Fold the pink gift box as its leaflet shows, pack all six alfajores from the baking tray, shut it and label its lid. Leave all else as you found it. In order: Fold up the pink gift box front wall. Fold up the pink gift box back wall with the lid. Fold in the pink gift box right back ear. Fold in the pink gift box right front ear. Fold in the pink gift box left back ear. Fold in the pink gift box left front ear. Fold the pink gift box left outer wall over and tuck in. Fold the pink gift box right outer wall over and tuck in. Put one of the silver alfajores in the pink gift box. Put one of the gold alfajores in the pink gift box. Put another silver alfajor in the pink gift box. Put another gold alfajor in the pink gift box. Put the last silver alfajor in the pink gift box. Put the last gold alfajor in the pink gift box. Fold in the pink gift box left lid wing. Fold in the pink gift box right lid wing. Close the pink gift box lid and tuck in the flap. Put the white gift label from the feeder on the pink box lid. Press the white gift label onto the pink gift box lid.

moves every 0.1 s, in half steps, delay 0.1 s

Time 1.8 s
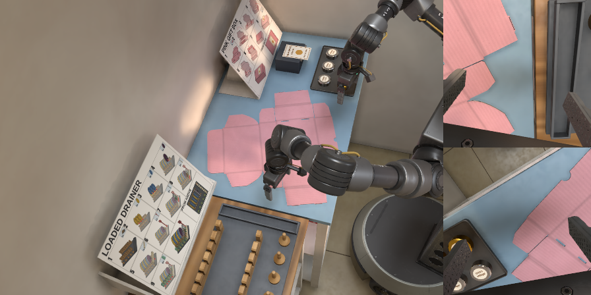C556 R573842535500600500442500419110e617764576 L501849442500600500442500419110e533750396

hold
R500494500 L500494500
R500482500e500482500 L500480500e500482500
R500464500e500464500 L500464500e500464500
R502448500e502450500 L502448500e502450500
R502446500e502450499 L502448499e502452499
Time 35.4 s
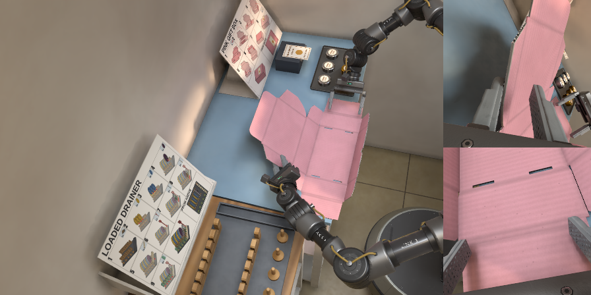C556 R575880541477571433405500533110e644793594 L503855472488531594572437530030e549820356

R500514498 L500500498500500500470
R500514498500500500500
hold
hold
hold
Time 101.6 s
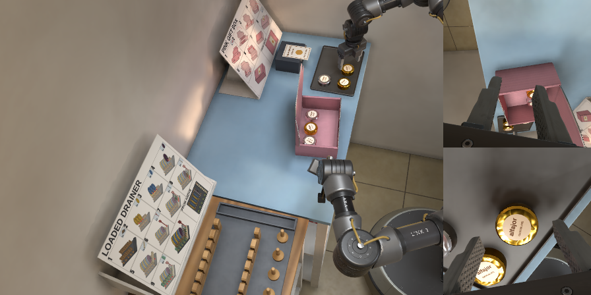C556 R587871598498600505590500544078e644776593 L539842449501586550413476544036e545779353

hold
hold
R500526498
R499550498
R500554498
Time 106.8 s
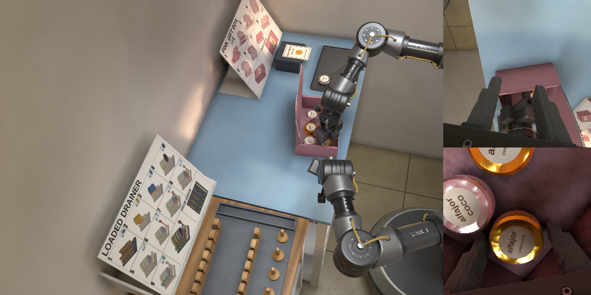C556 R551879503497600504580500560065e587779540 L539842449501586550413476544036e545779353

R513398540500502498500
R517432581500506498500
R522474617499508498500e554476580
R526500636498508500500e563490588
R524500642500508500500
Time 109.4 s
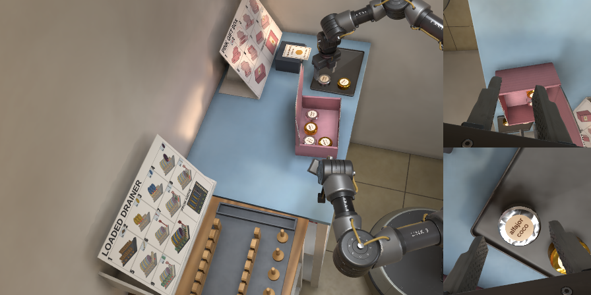C556 R559872585498600505589500545070e617777578 L540842449501586550413475544036e545779353

R504554501
R502540500500500500478
R502520500
hold
hold
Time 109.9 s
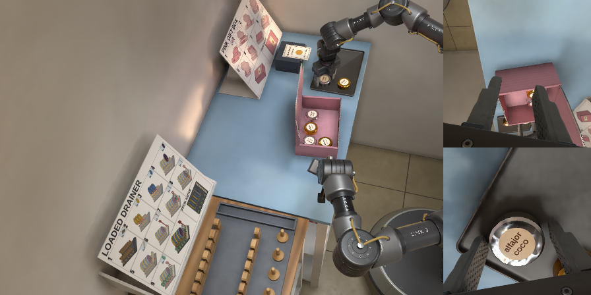C556 R560881586498600505590500544055e616783578 L539842449501586550413476544036e545779353

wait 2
R500496500
R500474498
R501444496
R500410484
R501398463500498500500
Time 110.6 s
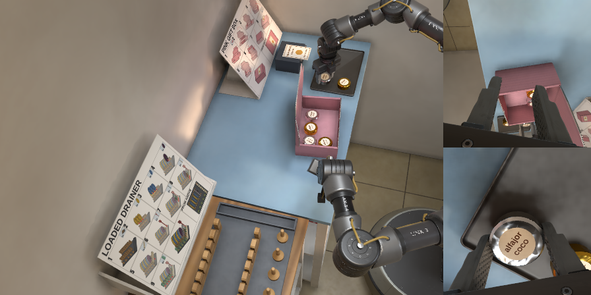C556 R560876585498600505590500544055e617779579 L539842449501586550413476544036e545779353

R499418423500494500500
R497456388499492498500
R494484369499490498500
R492494366498490500500
R488498365500488500500e453490457
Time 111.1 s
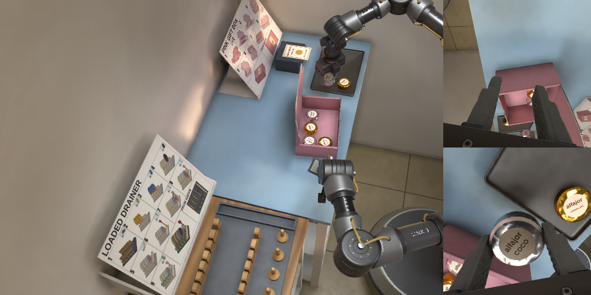C556 R560859565498600505587500549055e616769576 L540842449501586550413476544036e545779353

R484500366500488500500e442490444
R478500367498490500500
R477500369498490500500
R480500390498492500500
R486500414500492500500
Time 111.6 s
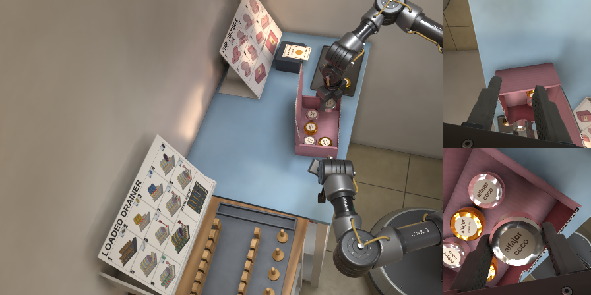C556 R555859528497600504582500558055e600768559 L539842448501586550413476544036e545779353

R493500453
R499500481
hold
hold
hold
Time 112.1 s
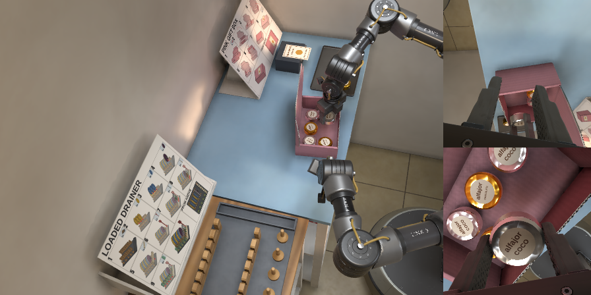C556 R554859519497600504580500560055e597768555 L540842449501586550413476544036e545779353

R500532500
R498566500
R498592501e485558494
R497590503e487552493
R500568502e491544494
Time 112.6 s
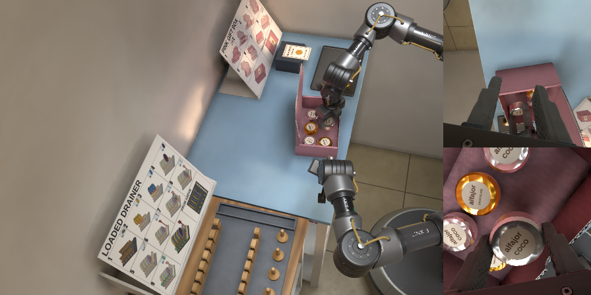C556 R554873519497600504580500560055e595778554 L539842449501586550413476544036e545779353

R500540500500500502514e498530501
R500516500500500500510e498510500
R502506500500500500500e499502498
Re500500500
hold
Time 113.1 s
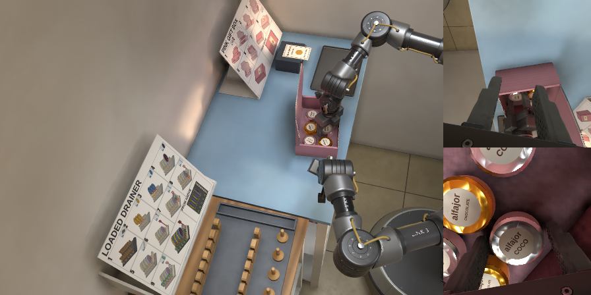C556 R554881519497600504580500560065e594782553 L540842449501586550413476544036e545779353

hold
hold
hold
R500462500
R504424501500500500505
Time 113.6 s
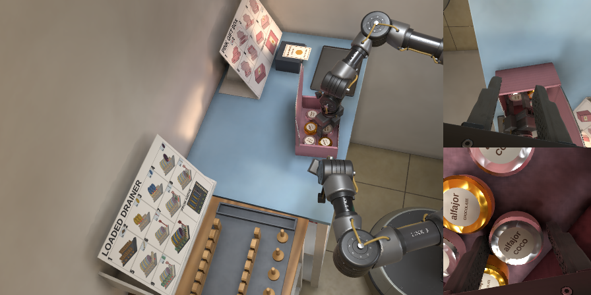C556 R554879519497600504580500560065e594781554 L539842449501586550413476544036e545779353

R509394513
R519394530500502500500
R533430566500506500500
R547472602500510500500
R555500625500512498500e579494582
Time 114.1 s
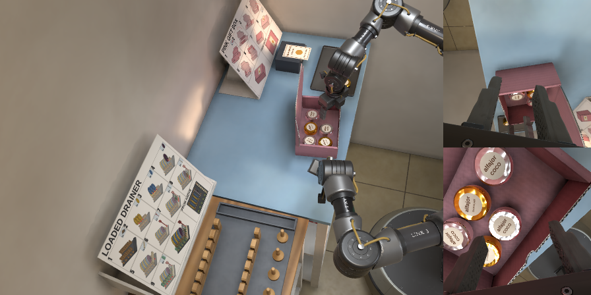C556 R558859528496600504582500558070e601768561 L540842448501586551413475544036e545779353

R555504625499512498500e582496576
R555510619500510500500
R555520617500510500500
R554534614500510500500
R548544611500510500500
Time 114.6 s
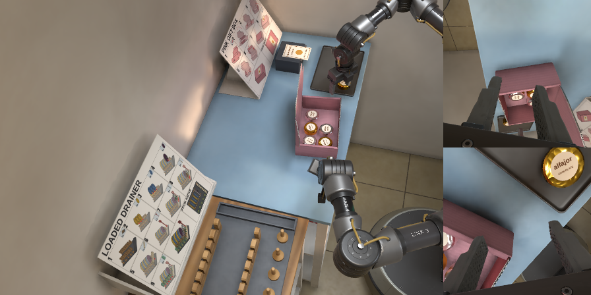C556 R573863562497600504587501549070e626771583 L540842448501586550413475544036e545779353

R544546598502508499500
R533536572502506499500e538516522
R519518540502504500500
R505504512
hold
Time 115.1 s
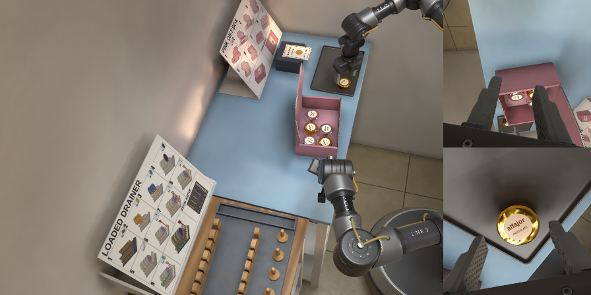C556 R580871578498600504590500544070e635775589 L540842449501586550413476544036e545779353

hold
hold
R500526500
R502550500
R502556500
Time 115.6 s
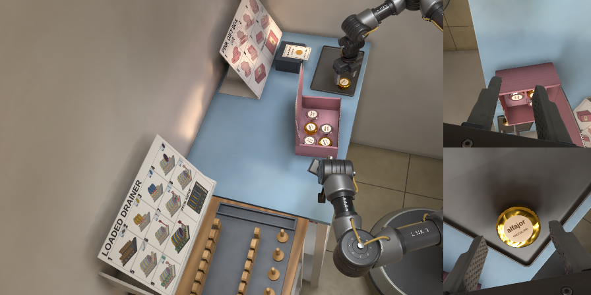C556 R580874578498600505590500544070e634776589 L540842449501586550413475544036e545779353

R500540500500500500480
R500520500
hold
hold
R500496498
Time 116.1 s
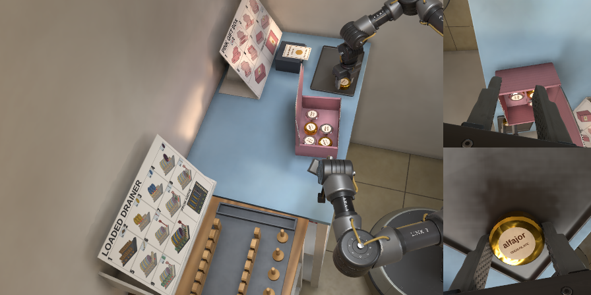C556 R580881578498600505590500544055e632781589 L540842449501586550413475544036e545779353

R500476500
R500448498
R495414488500498500500
R488400472e497440489
R469418443500494498500
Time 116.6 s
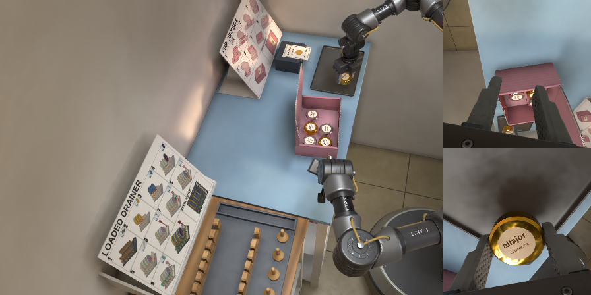C556 R579866576497600505589501545055e634773589 L540842449501586550413476544036e545779353

R452450414500488498500
R442480395499486498500
R439492390498486500500
R441498390500488500500e420490441
R444498393500488502500e421492435
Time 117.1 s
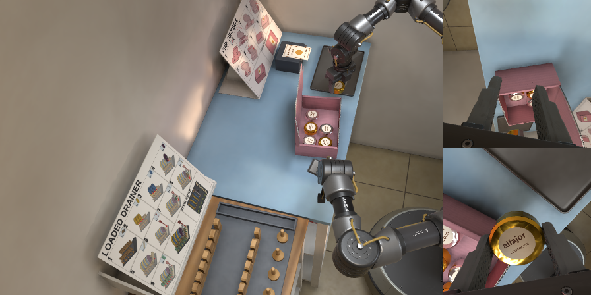C556 R567860553498600504584500554055e620769579 L539842449501586550413476544036e545779353

R451498407500488502500e435494440
R462498429500490500500
R477500459
hold
R502500500
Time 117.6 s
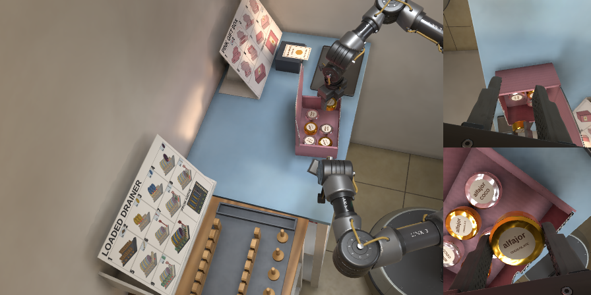C556 R557859535498600505580499560055e605767565 L539842448501586550413476544036e545779353

hold
hold
hold
R498534500
R496568499
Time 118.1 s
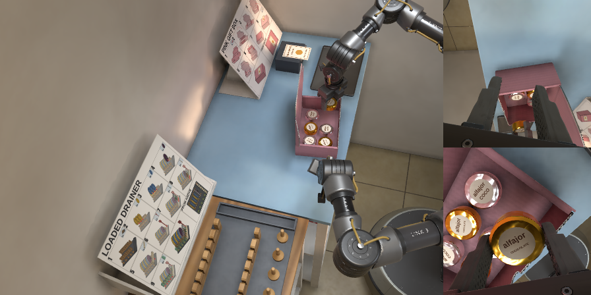C556 R558860535497600504580500560055e605767565 L539842448501586550413476544036e545779353

R496592501
R496588501500500502500
R498570501
R500540500500500502514
R500518500500500500510
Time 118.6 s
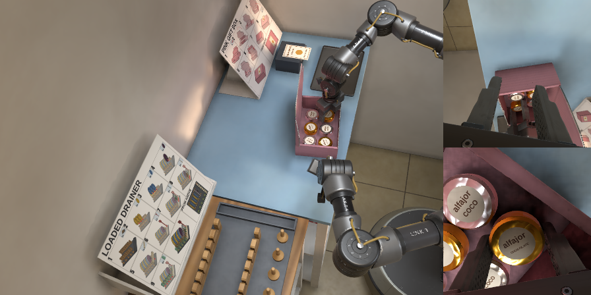C556 R557880535497600504580500560055e602781564 L539842449501586550413476544036e545779353

hold
hold
hold
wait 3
R502498500
hold
